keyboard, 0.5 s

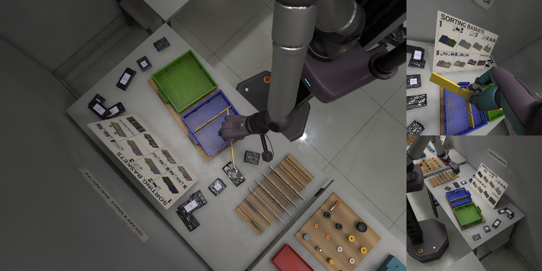R 96 929 151, 0 100 0, -100 0 -1, 0, tips 15 40 124, 25 51 126, 6 53 125, -10 43 56, -22 42 51. Base. Camera 1972, 0 99 16, 100 0 0

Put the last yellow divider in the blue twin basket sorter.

> a86 f13 w103 e21
